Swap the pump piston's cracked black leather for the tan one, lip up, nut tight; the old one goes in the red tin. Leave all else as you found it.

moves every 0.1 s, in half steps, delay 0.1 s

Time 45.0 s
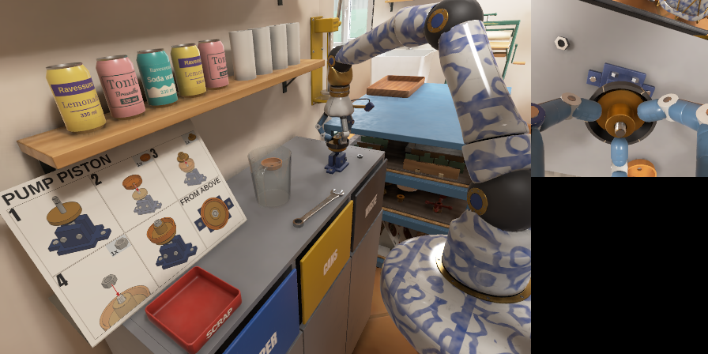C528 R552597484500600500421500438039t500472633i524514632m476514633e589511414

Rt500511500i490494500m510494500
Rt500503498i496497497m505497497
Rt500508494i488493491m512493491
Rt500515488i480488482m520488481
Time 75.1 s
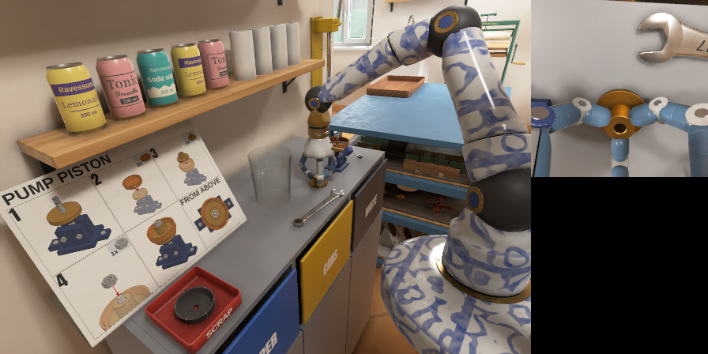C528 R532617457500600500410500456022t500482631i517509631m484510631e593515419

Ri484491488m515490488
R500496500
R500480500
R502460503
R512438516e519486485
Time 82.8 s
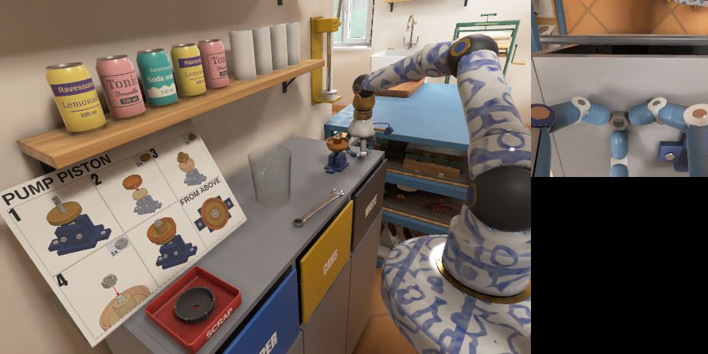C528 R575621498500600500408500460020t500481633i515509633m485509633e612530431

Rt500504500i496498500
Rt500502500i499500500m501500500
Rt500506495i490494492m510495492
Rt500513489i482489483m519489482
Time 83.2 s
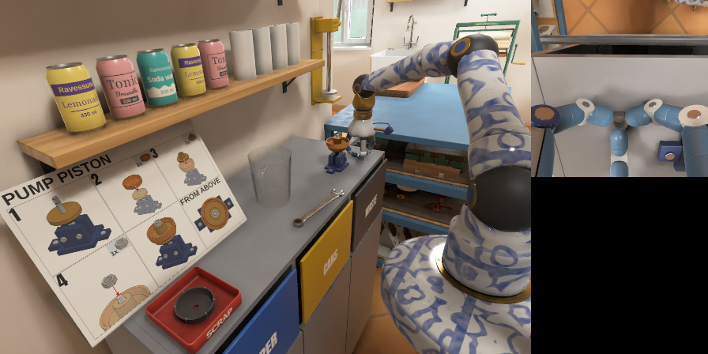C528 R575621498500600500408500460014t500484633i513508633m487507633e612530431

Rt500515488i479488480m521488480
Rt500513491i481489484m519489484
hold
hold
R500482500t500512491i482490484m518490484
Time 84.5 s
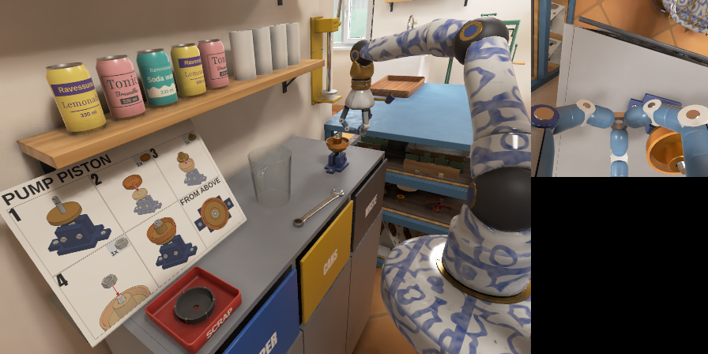C528 R570595495500600501425500434012t500486631i512507632m489506632e611522425

R480476488498462501500
R482480486500460500500
R480484488499460498500t500510493m516491487
R481488489499462498500
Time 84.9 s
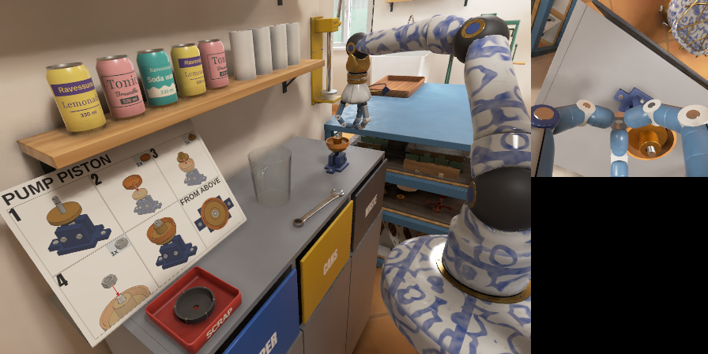C528 R566590492500600500447500415012t500486631i512507632m489506632e610521424

R481490489500462500500
R480490488500462500500
R480492488500462500500
R481494489500462500500
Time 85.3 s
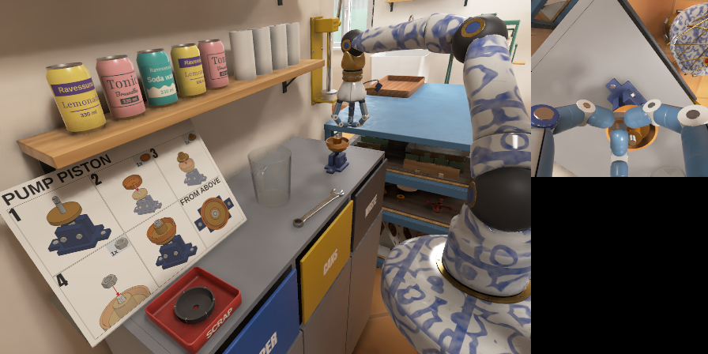C528 R562588490500600500472500404012t500486631i512507632m489506632e609521424

R483494488500460500500
R482494486500460500500e502506506
R480496488500462500500
R481498489500462500500
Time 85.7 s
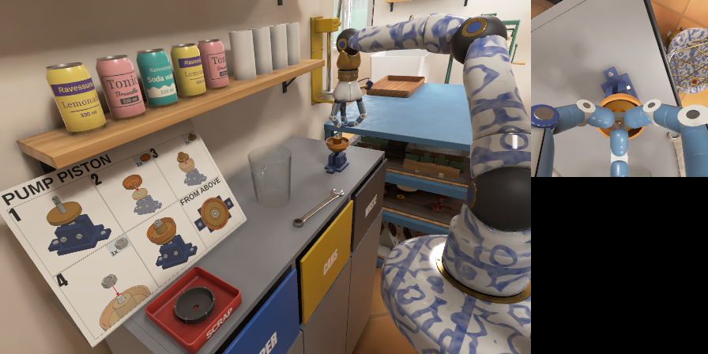C528 R558586487500600500501500400012t500486631i512507632m489506632e609521424

R481498489499462498500
R480498488499462498500
R480498488500462500500
R483500488500464500500
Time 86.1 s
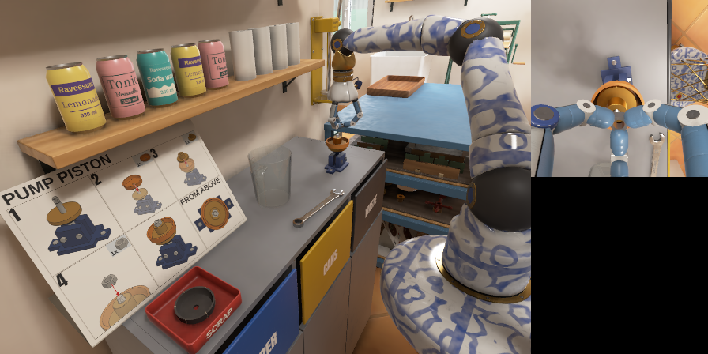C528 R554586485500600500529500404012t500486631i512507632m489506632e609522425

R485500491500468500500
R491500495498480501500
hold
hold
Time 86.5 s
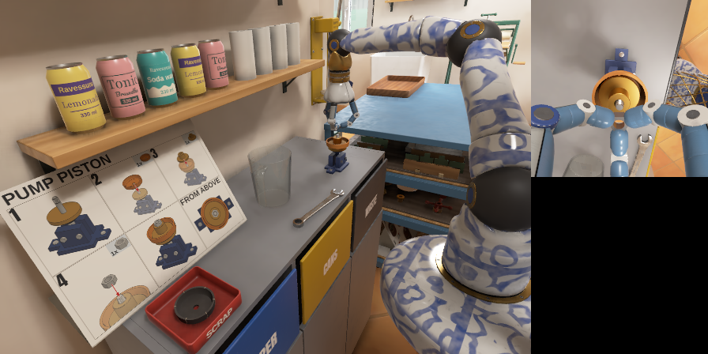C528 R552586484500600500546500411012t500486631i512507632m489506632e608522426

R500516500
R500532500
R502534499
R502522499502508499500
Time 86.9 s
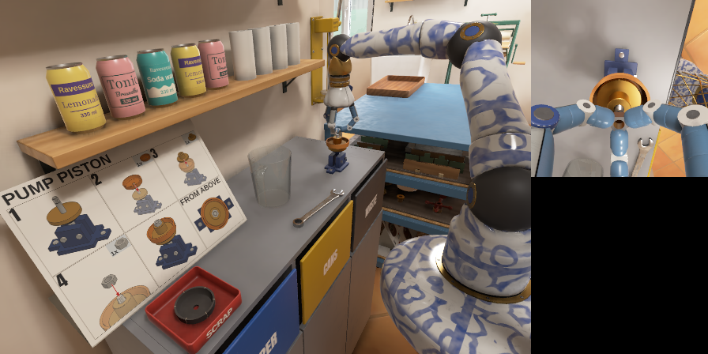C528 R552590484500600499546500411012t500486631i512507632m489506632e609523426

R500510500502544499500e498496497
R500502500501586502500e491488492
R500500500500608503500
R500500500501612502500
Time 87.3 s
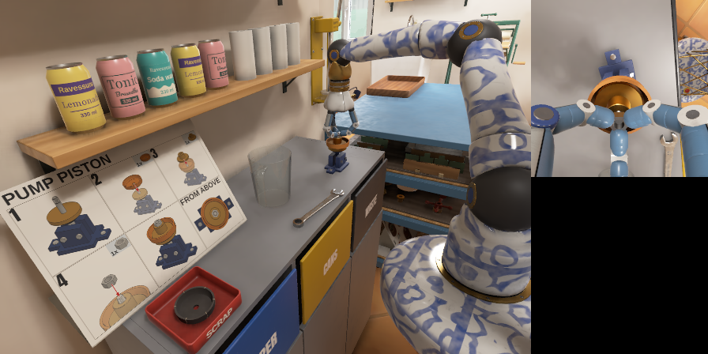C528 R552593483500600500507500400012t500485631i512507631m488506632e608523426

R498498501500612500500
R498498501500612500500
R500498503501610502500
R501498502501610502500e484486487
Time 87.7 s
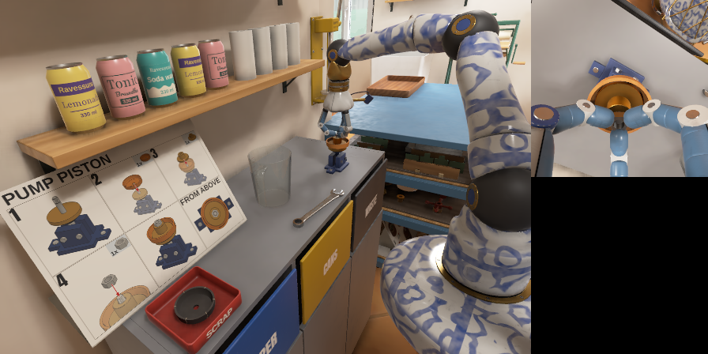C528 R551593483500600500432500427012t500485631i512507632m488506632e604518422

R501498502500612503500
R501498502500612503500
R501498502501612502500i484492487
R501496502500612500500
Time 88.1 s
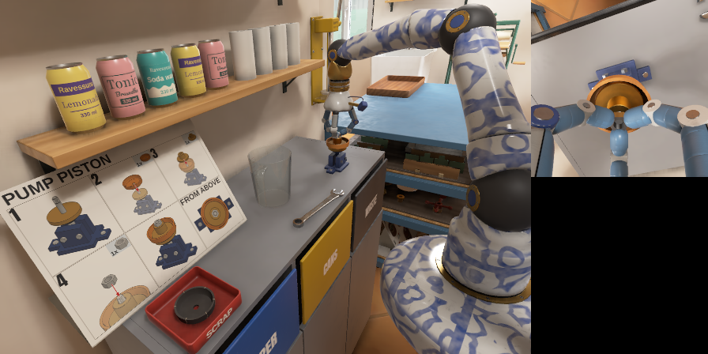C528 R551593484500600500400500499012t500485631i512507632m488506632e600515419

R501496502498610501500
R501496502500610503500e485490491
R501496502501612502500
R500496500501612502500
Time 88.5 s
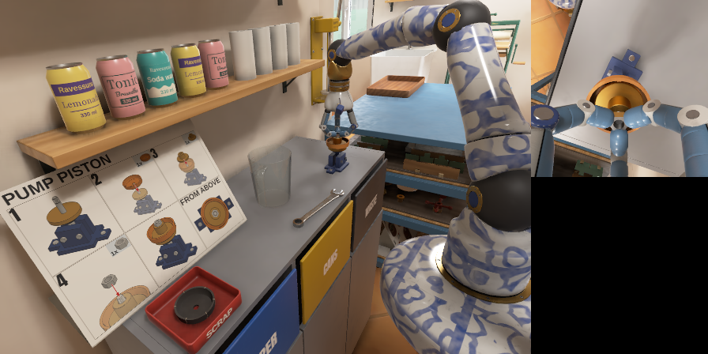C528 R552593484500600499430500572012t500485631i512507632m489506632e595513417

R500496500501612502500
R500496500500612503500
R500496500500610503500
R500496500501610502500i485492488m515492488e485496491
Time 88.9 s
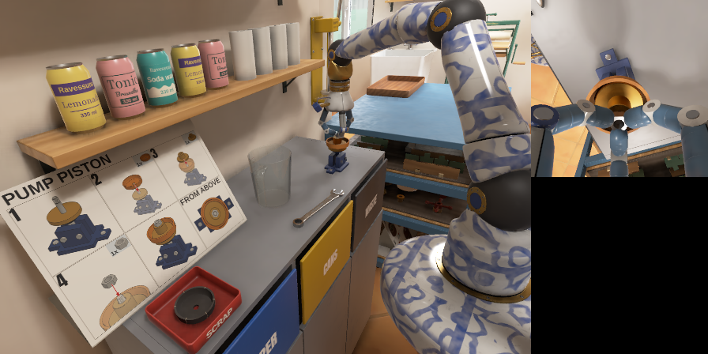C528 R552593484500600500505501600012t500485632i512507632m488506632e591511414

R500496500501612502500
R500496500500612503500
R500496500500612503500
R500496500498610501500t500509494i486493489
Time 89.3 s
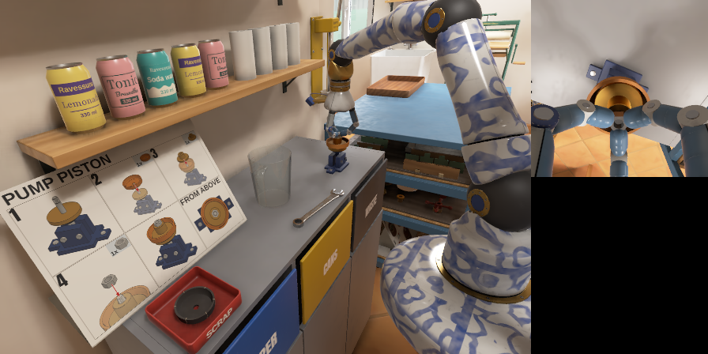C528 R552593484499600500576501565012t500485632i512507632m488506632e587510412

R499496498498610501500
R497496500500612500500
R497496500501612502500m514492488e487496493
R497496500501612502500
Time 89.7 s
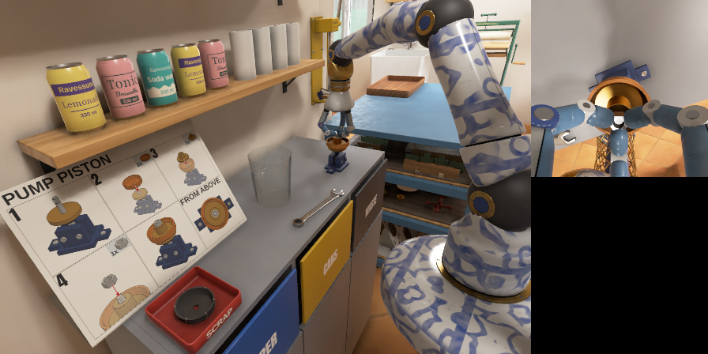C528 R552593483500600500599500490012t500486631i511507632m488506632e583509410

R497496500500610503500i487493489m514492488
R497496500498604501500t500506496i490494493m511494492
R497496500500566500500t500502499i496498498m504498498
R498496501500524500500t500499500i500499500m499500500
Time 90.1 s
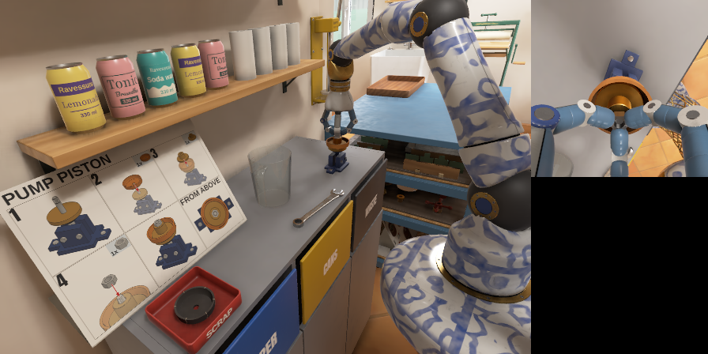C528 R552593483500600500565500424012t500486631i512507632m488507632e580509409

R500498500t500498500i501500499
Rt500497500i501501499m498500499
Rt500497500i502501499m498501499
Rt500494501i505503500m494503500
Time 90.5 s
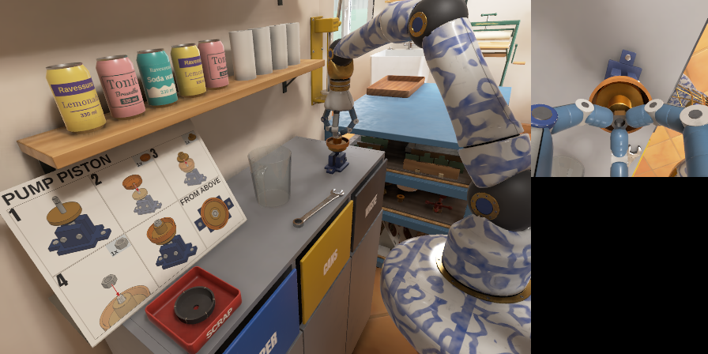C528 R552593483500600500562500421016t500484631i513508632m487507632e579509409

Ri505503500
hold
R500500500500484500500
R500500500502442499500m499501500
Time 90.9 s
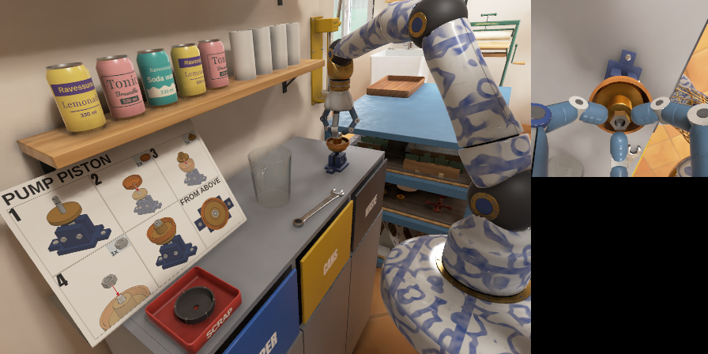C528 R552593483500600500563500422027t500478632i518511632m481510633e579509409

R501500502500406497500i501500501
R501498502500392497500
R501498502500390497500e523502510
R501498502502390499500
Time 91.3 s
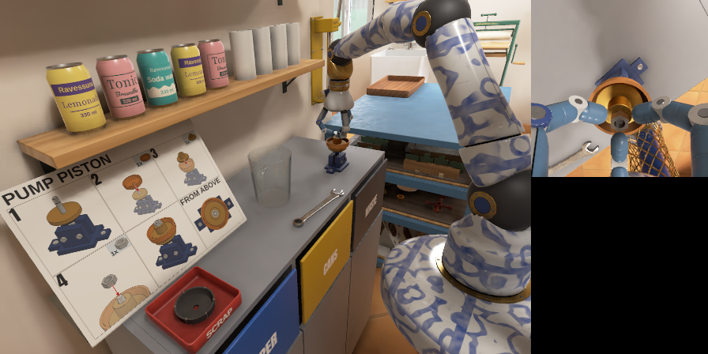C528 R552593484500600500597500477028t500478632i519511633m481511633e581509410

R501500502500390500500
R500500500499390498500
R500500500500390497500
R501500502500390497500
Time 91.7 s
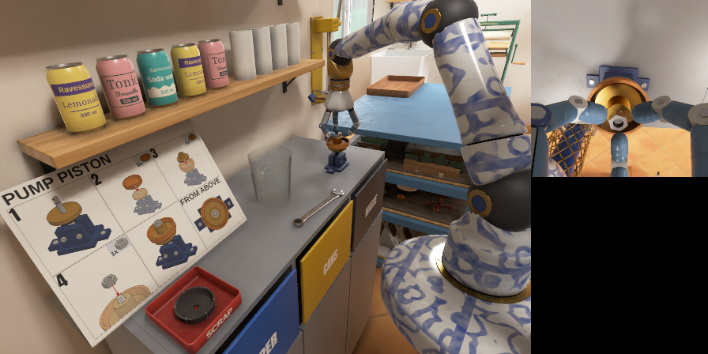C528 R552593484500600500584500554028t500478632i519511633m481511633e585510412

R500500500499390498500e523506513
R498500501499390498500
R498498501502390499500
R498500501502390499500
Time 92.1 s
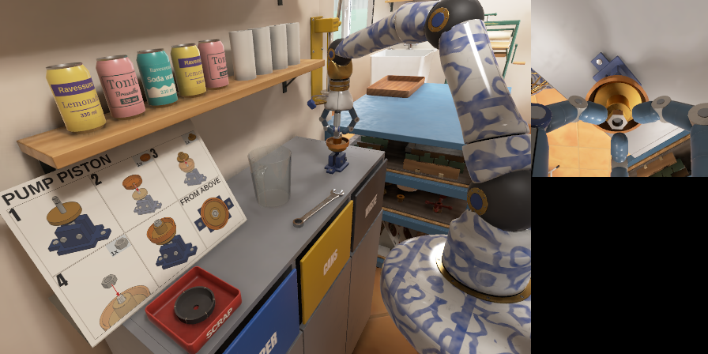C528 R552593484500600500519500598028t500478632i519511633m481511633e589511414

R500500500499390498500
R500500500499390498500e522510515
R500500500500390497500
R500500497500390497500
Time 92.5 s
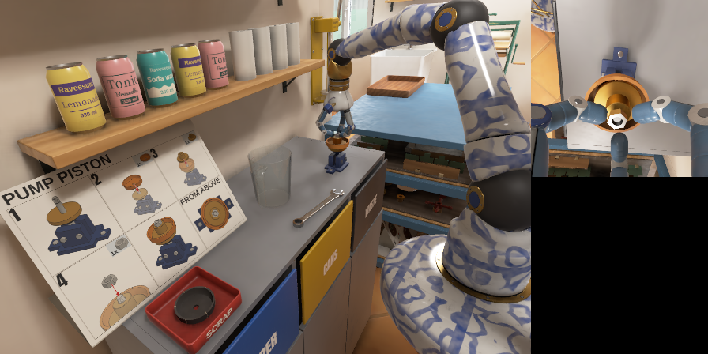C528 R551593484500600500442500582028t500478632i519511633m481511633e593512416

R499500498499390498500
R500500500499390498500e524514514
R502500499500390497500
R502500499500390497500
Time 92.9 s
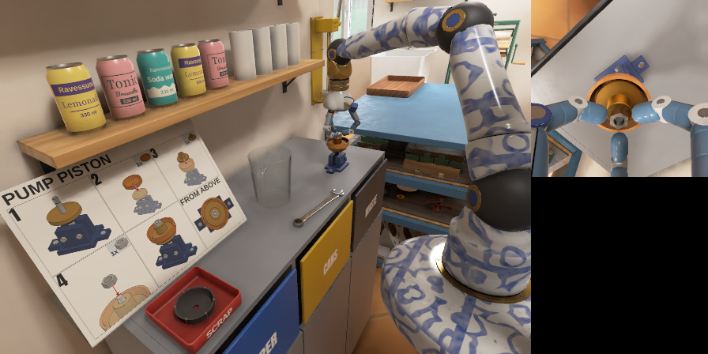C528 R552593484500600500401500515028t500478632i519511633m481511633e598514418

R499498498499390498500
R500500500499390498500
R502500499500390500500t500504500i496498500m504498500e527516515
R502500499500390500500t500505500i495497500
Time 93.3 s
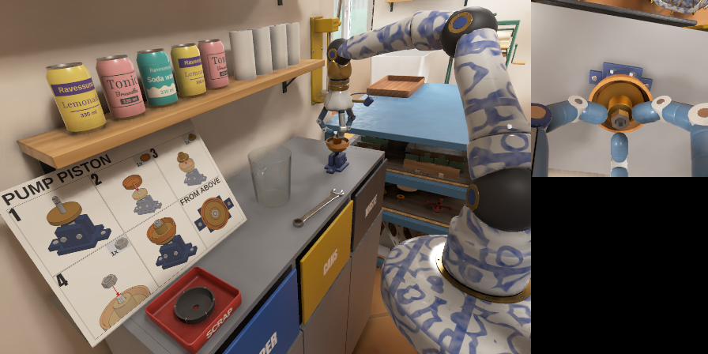C528 R552592484500600500421500439028t500478632i519511633m481511633e601516421

R502500499499406498500m505497500
R500500500500446497500t500504501i495497500m505497500
Ri496498500m504497500
Rt500504500m503498500
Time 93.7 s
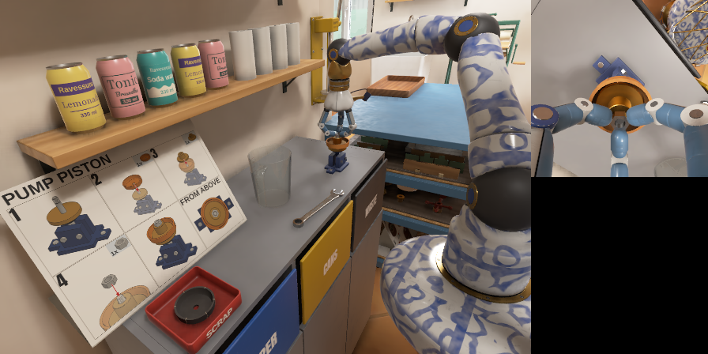C528 R552592484500600500464500407016t500484633i514508633m486508633e605519423

R500500500501518502500t500502497i495497496m505497496
R500500500500558503500t500508493i487493489m513493489
R500500500500594503500t500511491i483490485m517490485
R498500501500610500500t500510493i483491486e481488489
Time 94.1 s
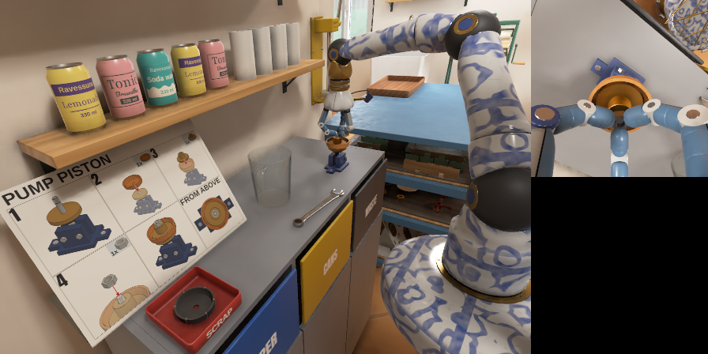C528 R552592484500600500440500420012t500486631i512507632m488507632e604518422

R498498501500612500500t500510493i483490486m517490486
R500498503500610503500
R500498503500610503500
R500498503501610502500i483491486m516491487
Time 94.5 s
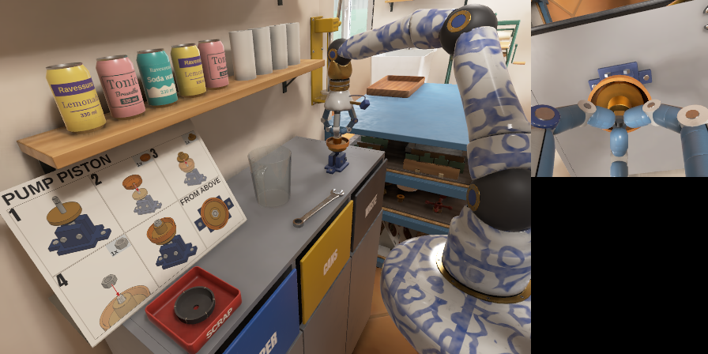C528 R552592483500600500401500488011t500486631i512507632m488507632e600515420

R498498504501610502500t500509494i484491487
R499498506501610502500
R501498504500610503500i485492487m515492488e484494492
R501498504500612503500i485493488
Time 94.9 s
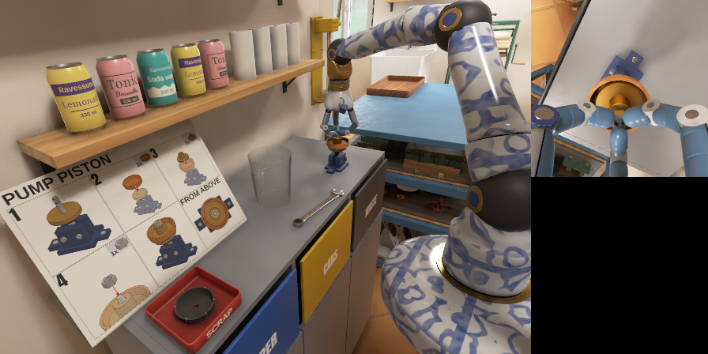C528 R552592484500600500423500563011t500486631i512506632m488506632e595513417

R501498504500612503500t500509494m514493489
R501498504501610502500i486493488
R501498504501610502500
R502498503501610502500
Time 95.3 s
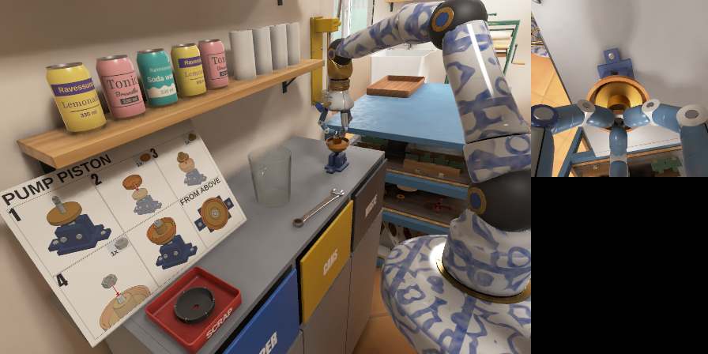C528 R552593484500600500492500600011t500485631i512506632m488506632e591511415

R502498503500610503500e485498494
R502498503498610501500
R502498503498610501500
R501498502501612502500
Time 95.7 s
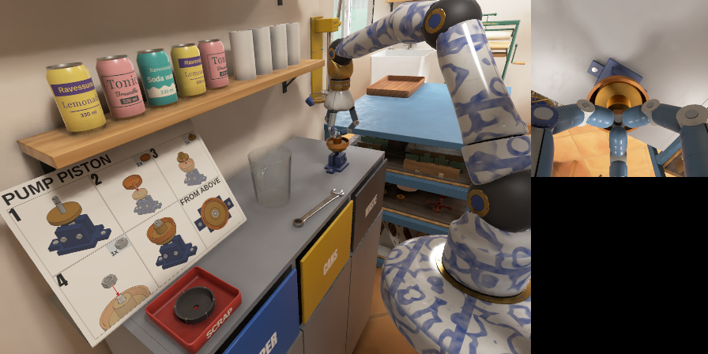C528 R552593484500600499566501575011t500485632i512506632m488505632e588510413

R501498502501612502500
R501498502501610502500e487496493
R501498502500610500500t500509494i487493489m514494489
R501498502500610503500
